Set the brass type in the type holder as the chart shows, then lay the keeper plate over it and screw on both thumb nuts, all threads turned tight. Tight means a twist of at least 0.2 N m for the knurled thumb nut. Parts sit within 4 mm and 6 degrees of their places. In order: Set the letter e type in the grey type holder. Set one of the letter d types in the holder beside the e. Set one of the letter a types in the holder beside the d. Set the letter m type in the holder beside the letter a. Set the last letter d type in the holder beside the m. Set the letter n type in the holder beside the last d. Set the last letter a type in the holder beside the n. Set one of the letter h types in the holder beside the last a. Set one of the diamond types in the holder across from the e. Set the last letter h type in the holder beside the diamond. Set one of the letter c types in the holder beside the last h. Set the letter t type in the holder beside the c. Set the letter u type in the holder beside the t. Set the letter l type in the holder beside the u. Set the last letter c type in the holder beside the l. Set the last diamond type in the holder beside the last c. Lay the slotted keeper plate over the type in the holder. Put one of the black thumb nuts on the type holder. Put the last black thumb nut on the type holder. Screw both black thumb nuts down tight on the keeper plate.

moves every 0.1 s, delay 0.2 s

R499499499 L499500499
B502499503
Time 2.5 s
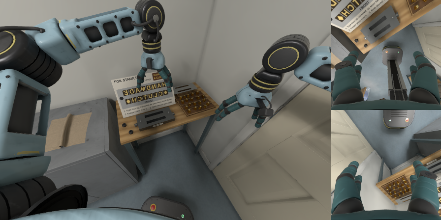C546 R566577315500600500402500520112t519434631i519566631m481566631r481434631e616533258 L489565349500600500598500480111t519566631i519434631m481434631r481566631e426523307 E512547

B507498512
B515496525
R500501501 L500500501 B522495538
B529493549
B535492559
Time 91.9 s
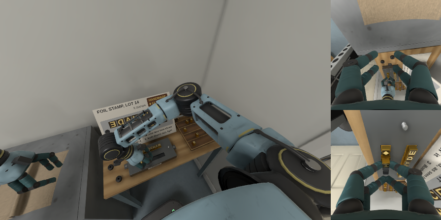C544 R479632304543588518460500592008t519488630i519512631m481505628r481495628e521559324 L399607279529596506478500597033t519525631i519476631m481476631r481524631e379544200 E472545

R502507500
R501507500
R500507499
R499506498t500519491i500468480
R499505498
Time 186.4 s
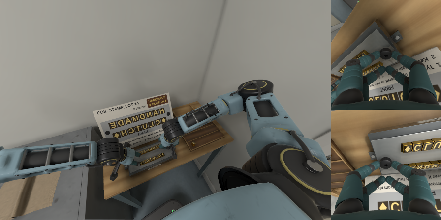C544 R504636325494596528402500480021t519481631i519518631m481507627r481491628e576557326 L460636305510596527405500532020t518518631i519482631m481493627r481507627e398547253 E472545

R508499495501575500500r500497501 L505499492501575500500i500505499m500495502r500505502
R507500493501576499500t500504499i500494499m500503501r500497501 L504499491501576499500
R505499492501576499500i500495499m500503501r500497501e486513502 L502500490501577499500
R504499491500576500500t500503499m500503501r500497501e491511500 L501500490500577499500t500495499i500505498m500498500r500502500
R503499490500576500500i500496498e497508499 L499500489500577499500t500496499i500504499
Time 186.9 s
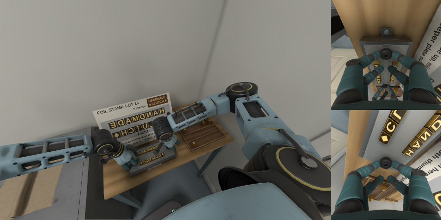C544 R507636324520596521427500568022t519481631i519519631m481511629r481487629e568561328 L462636303527596508470500595021t518519631i519481631m481487629r481513630e397548252 E472545

R501500490500576500500m500502500r500498500e502508498 L497499490500577499500i500503499m500498500r500502500
R499500490500576500500i500494498m500501500r500500499e507507497 L496500491500577499500t500495499i500504499m500499500r500501500
R497499491500576500500t500504499i500492498m500498499r500502499 L494500492500577500500t500493498i500507498m500503499r500497499
R496499491500575500500t500506498i500489497m500494498r500505498 L493500493500575500500t500492498i500509497m500505499r500495499
R495499493500569499500t500508497i500487496m500493497r500507498 L493500494500570500500
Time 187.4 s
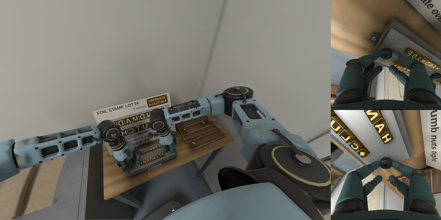C544 R508636320528596493523500597022t519481631i519520631m481514630r481484630e567564327 L461636299521596480568500573022t519519631i519481631m481485630r481515630e402554257 E472545

R495499494500560499500i500488496m500495498 L493500496500560501500i500508497m500502499r500498499
R496499496500541499500t500507498i500489497m500498500r500502500 L495499497500542501500t500495498i500507498m500499500r500501500
Rt500506498i500490497m500501500r500499500 Lt500497499i500506498m500496501r500504501
Ri500491498m500502501r500498501 Li501504499m500495502r500505502
Rt500505499i500493498m500503501r500497501
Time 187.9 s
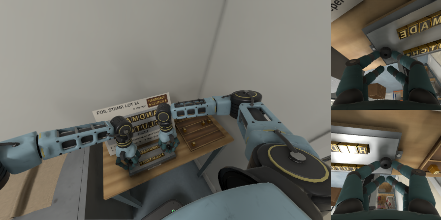C544 R506636317513596473590500543021t519482631i519519631m481508628r481490628e573566325 L458636297499596471600499493021t519518631i519481631m481489628r481511628e409554262 E472545

R500499498r500497501 Li501507498m500500501r500501500
Rm500502501 Lt499496499i501508497m500502499r500498499
R501499498500495500500t500502499i500496499m500501500r500499500 L500500499500495500500t500498500i500504499m500501500r500499500
R501498499500486500500t500500499i500501500m500499500r500501500 L501499498500486500500t501500500i500499500m500499500r500500501
R503498500500469500500t500498500i500502500m500501500r500499500e488496505 L503499499500469500500t500502499i500497500m500497500r500503500e493499495
